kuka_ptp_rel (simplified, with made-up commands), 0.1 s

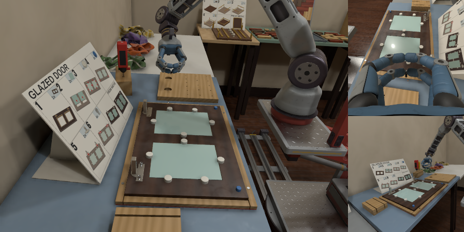R joints 26 35 99 41 84 -53, 786 -52 987, -12 78 -62, 99 15 0, 0, tips 18 -8 130, 18 5 130, -18 9 131, -18 -10 131. Torso joints 367. Base. Camera 800 875 1356, -3 -85 -53, -100 0 5

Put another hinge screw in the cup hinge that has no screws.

PTP_REL {A1 -1.05, A2 2.08, A3 -1.43, A4 3.55, A5 2.28, A6 0.12}
